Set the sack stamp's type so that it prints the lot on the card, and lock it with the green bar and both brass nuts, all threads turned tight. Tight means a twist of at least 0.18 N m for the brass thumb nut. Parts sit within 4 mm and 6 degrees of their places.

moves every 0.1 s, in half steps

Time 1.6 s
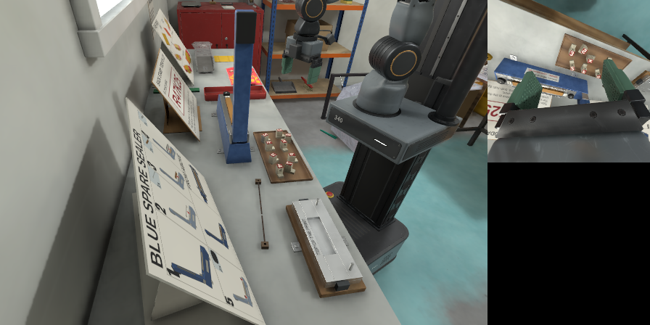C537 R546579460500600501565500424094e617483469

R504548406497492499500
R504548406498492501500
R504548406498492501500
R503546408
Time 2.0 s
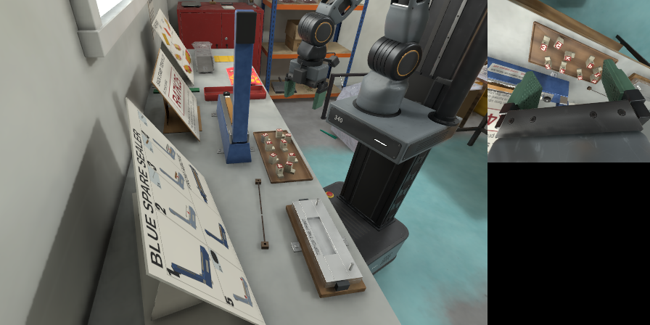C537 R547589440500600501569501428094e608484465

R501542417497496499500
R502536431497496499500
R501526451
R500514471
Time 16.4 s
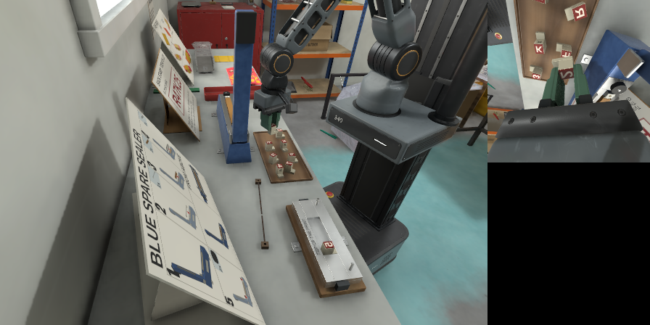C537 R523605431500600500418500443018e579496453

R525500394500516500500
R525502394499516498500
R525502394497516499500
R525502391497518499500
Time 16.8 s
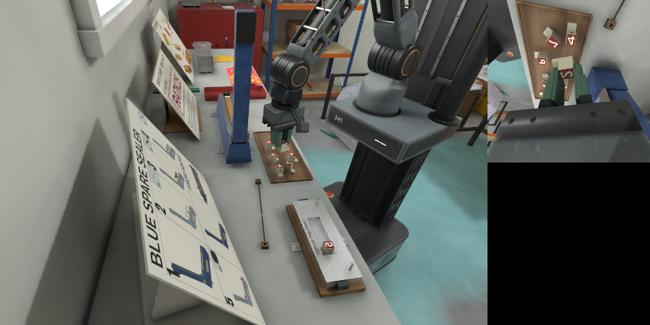C537 R528605411500600501412500452018e580498443

R525500391499518498500
R523502392499518498500
R523502395498518501500
R525502391498518501500
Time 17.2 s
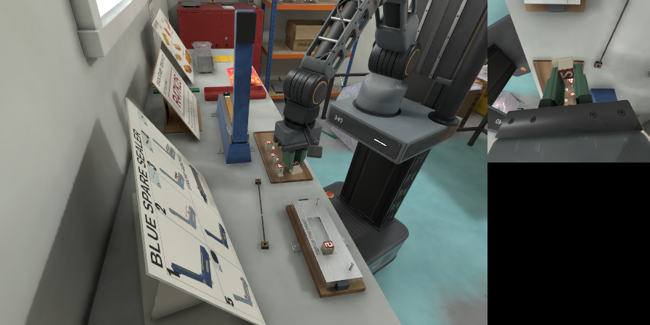C537 R534605384500600500406500466018e581503432

R525500391499516498500
R525500394499514498500
R525502394498514501500
R523504395498514501500
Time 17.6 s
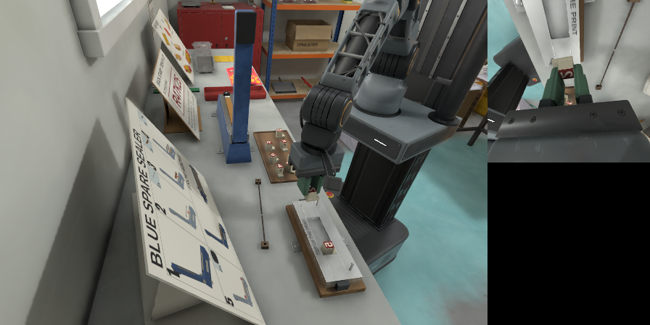C537 R539605364500600500403500476018e583512420

R522510401499512498500
R518520416499508498500
R511530444
R505536475498502501500
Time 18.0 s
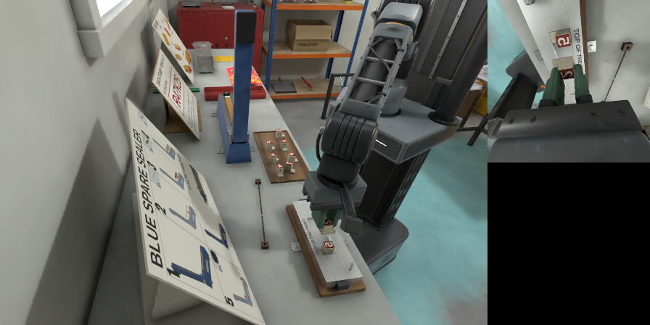C537 R544609343500600500401501484018e583525409

R499524496
hold
hold
hold
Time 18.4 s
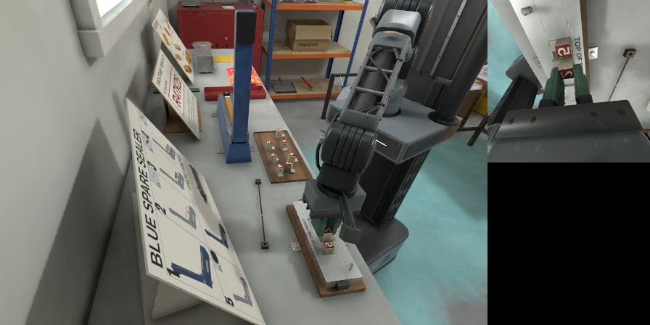C537 R544612342500600500401500484018e583526409

hold
R500500500
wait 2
R500502500
R501506497
R499510496
R499510496
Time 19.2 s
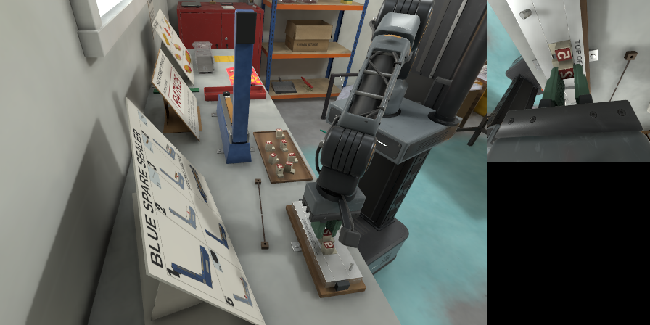C537 R544614342500600500401500484018e583528408

R499508498
R500508500
R500508500
R500506500
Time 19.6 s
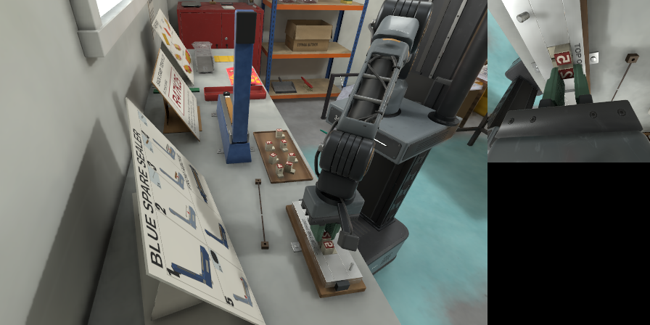C537 R544616341500600500401500484018e583529407

R500506500
R502506499
R502504496
R501502494
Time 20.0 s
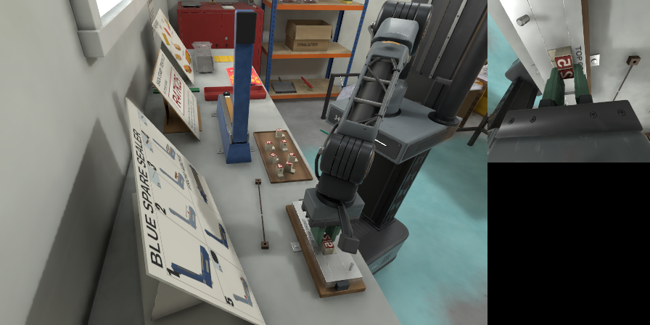C537 R544617341500600500401500484018e582530407

R501502497500500500512
hold
hold
hold
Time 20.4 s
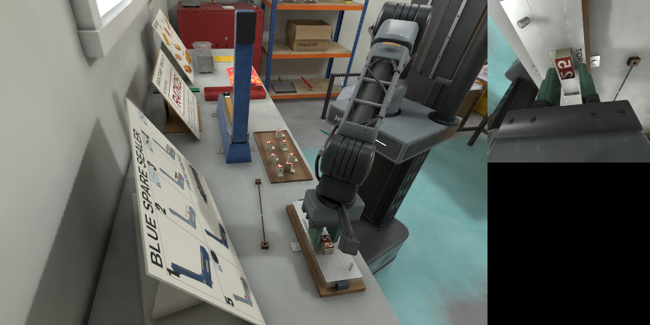C537 R544617341500600500401500484030e583530407

hold
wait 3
R498482501500500500503
R498466508500498500500
R498460533500488500500
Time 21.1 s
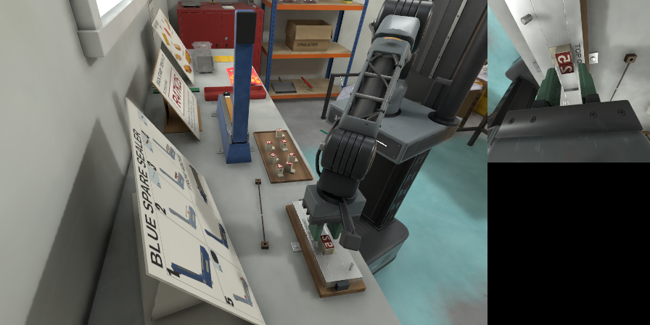C537 R544614341500600500401500484030e583528408

R498466562500476500500
R496476587500466500500
R495490600500456500500
R496500604502450499500
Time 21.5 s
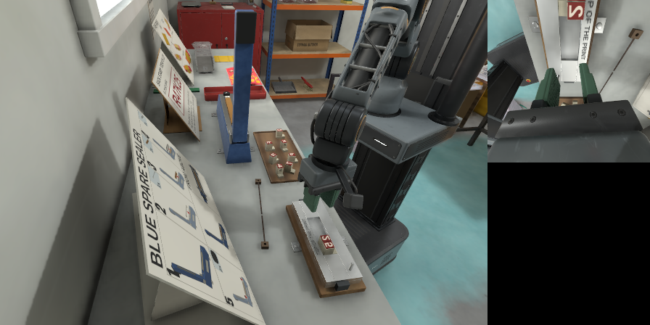C537 R543608358500600499408500460033e584513418

R495500607503446501500
R494500605501442502500
R496500604501438502500
R496500604501436502500
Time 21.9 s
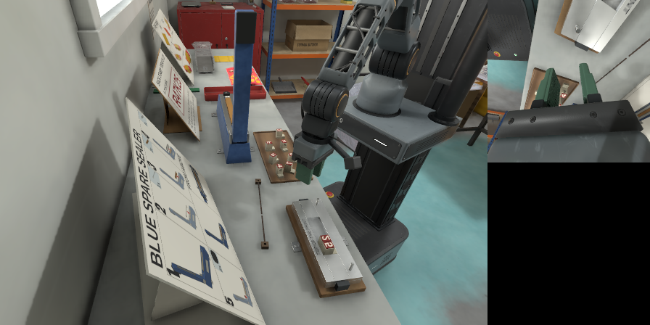C537 R542608379500600499430499429033e584503430

R494500605502436499500
R494500605502436499500
R494500605501436502500
R495500607501438502500
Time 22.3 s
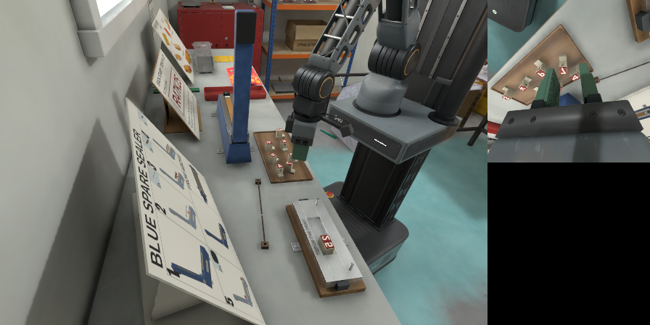C537 R541608404500600499477499403033e585496442

R496500604503442501500
R494500605503444501500
R494502601503450501500
R495516593502458499500
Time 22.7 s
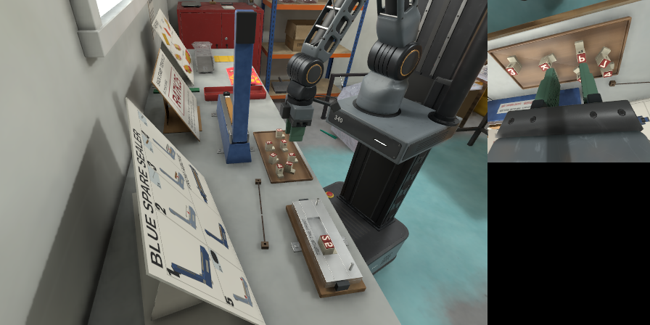C537 R540608427500600500518500402033e586492452

R497530574502468499500
R498536543501480502500
R497534517501488502500
R499522503
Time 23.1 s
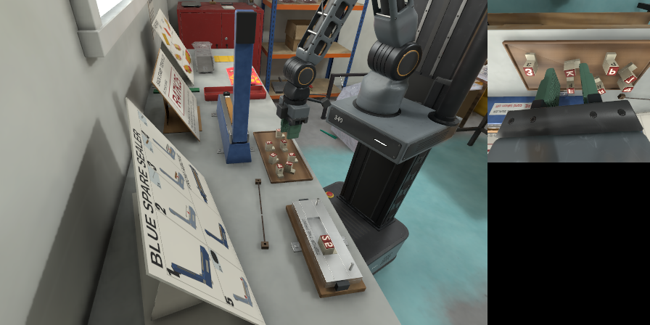C537 R539615438500600500535500406033e582494454

hold
R500500500
hold
R500502500
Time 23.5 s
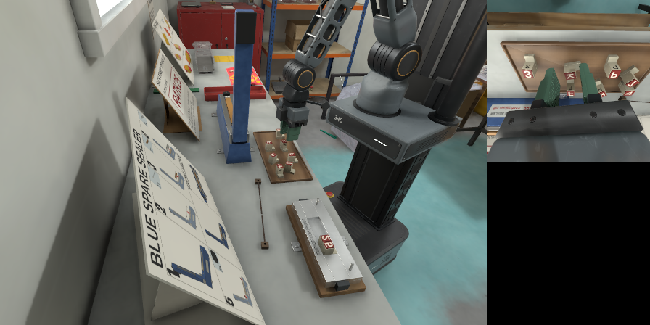C537 R539616438500600500535500406033e581494454

R500508500
R500518500
R500524500
R500524500
